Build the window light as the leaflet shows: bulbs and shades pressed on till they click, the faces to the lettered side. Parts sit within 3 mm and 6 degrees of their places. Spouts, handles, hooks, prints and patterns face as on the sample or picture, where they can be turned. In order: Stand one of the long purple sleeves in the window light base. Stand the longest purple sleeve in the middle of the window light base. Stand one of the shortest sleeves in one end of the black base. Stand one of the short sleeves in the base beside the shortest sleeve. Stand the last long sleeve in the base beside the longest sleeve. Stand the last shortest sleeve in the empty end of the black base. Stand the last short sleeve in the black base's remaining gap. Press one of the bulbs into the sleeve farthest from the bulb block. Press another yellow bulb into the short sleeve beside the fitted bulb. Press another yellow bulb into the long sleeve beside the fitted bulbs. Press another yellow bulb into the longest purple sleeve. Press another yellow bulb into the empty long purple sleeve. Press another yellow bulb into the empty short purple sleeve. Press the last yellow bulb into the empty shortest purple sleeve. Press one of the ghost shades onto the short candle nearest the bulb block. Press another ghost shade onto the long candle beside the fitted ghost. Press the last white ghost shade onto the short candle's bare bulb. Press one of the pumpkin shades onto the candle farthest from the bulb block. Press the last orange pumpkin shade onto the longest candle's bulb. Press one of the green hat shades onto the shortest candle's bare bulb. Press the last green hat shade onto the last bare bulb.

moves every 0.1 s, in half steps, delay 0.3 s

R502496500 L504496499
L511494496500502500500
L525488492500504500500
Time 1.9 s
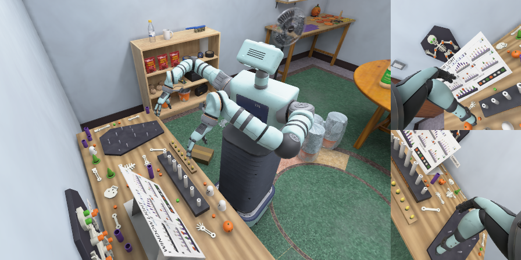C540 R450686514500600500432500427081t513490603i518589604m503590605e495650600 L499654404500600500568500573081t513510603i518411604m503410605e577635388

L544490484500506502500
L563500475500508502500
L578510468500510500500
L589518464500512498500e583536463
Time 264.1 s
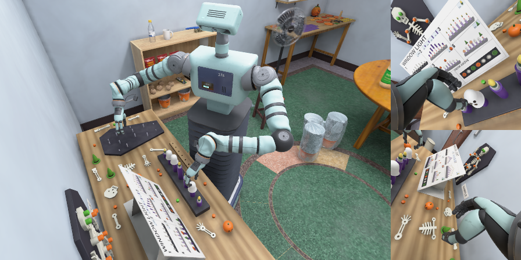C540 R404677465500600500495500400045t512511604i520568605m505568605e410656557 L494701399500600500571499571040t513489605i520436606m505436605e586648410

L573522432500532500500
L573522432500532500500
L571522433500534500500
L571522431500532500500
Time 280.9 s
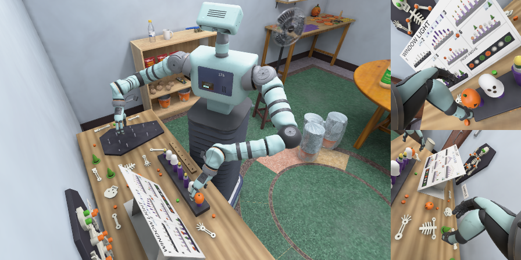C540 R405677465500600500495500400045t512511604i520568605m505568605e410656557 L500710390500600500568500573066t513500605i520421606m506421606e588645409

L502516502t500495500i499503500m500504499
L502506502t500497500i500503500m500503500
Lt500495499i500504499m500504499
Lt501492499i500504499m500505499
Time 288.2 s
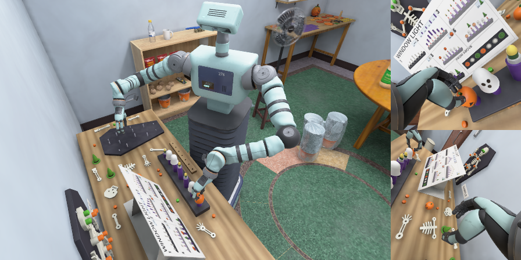C540 R405677466500600500495500400045t512511604i520568605m505568605e410656557 L500712390500600499573501569015t512475604i520447605m505447602e588646409

R516514463500484500500 L504488501502500500500t500515501i500486501m500486503
R520534454500478500500 L502466502t500517501m500485503
R524548449500474502500 L506442501500502500500t500510500i500493500
R527554447498472502500 L521432502500504500500m500497500e523450490
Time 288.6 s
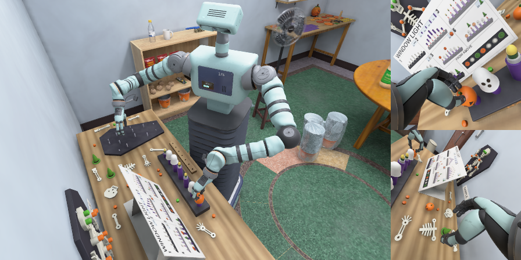C540 R406678462500600501500501400062t512502605i520577605m505577605e410657552 L500712390500600500572500569021t513476604i520442605m505444603e588645409

R528560442498470500500 L544434498500504500500
R528562440500468500500e526540430 L568440496500504500500
R530562438500468500500 L582450494500504500500
R529562436498470500500 L590456490502504500500
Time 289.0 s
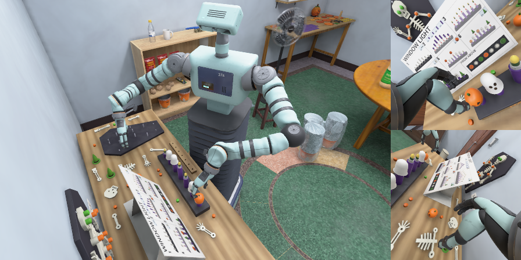C540 R411690449500600501520501402069t512498604i520580605m505580605e413665539 L503700390500600500574500568045t513489604i520432606m505431606e595636408

R525564443498470500500 L592458490502504500500
R522568453498470500500 L592460492500504500500
R515566469498474500500 L590458494500504500500
R507560484498480502500 L590458494502504500500
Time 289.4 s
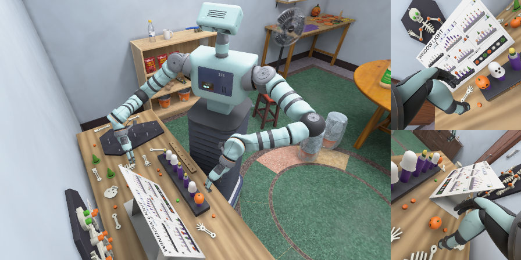C540 R416705435501600501543501410069t512498604i520580605m505580605e419671524 L521690387500600500576500565045t513490604i520432606m505432605e612625412

R503546495500488502500 L590460494502504500500
R502532500500494500500 L586462493500506500500
R500516502 L578466492
L566476495500502498500
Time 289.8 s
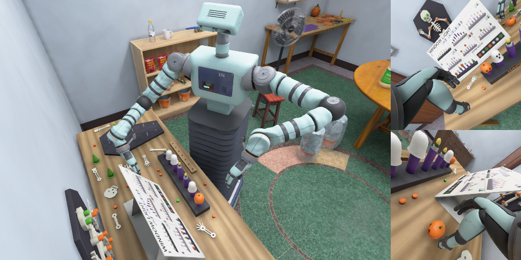C540 R419719429500600501559500419069t512498604i520580605m505580605e424673515 L541681386500600500578500563045t513490604i520432606m505432605e628612423

L548492498
L530504499502502500500
L514504500
L504500501
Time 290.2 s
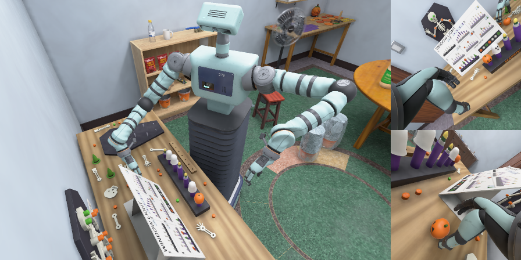C540 R419722429500600500560500420069t512498604i520580605m505580605e425674514 L557676384500600499579501561045t513490604i520432606m505432605e636605432

hold
hold
hold
hold
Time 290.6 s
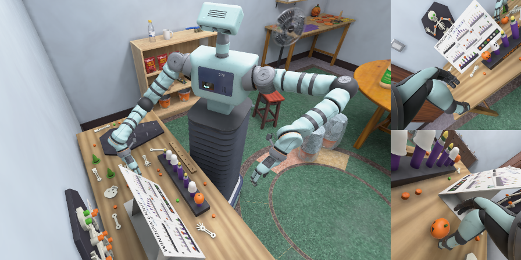C540 R419722429500600501560500420069t512498604i520580605m505580605e425674515 L560677384500600500580500560045t513490604i520432606m505432605e636604433

L498498502
L497498505
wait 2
L500496502
hold
